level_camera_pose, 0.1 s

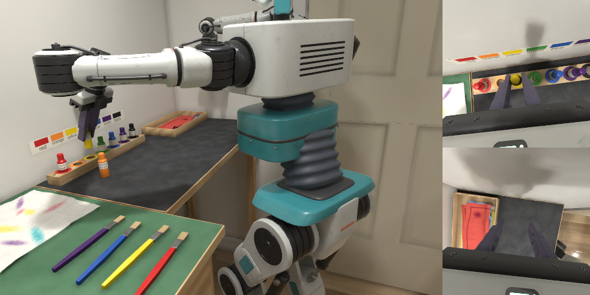R -42 220 1409, 4 98 20, 92 4 -40, 60. L -458 287 965, -40 90 17, 39 0 92, 25. Base. Camera 397, -2 34 94, 100 5 0
R489555602504598520592504460060 L386572491460590517539500592025 B500500500

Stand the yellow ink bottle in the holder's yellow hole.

L385577491460590517539500592023
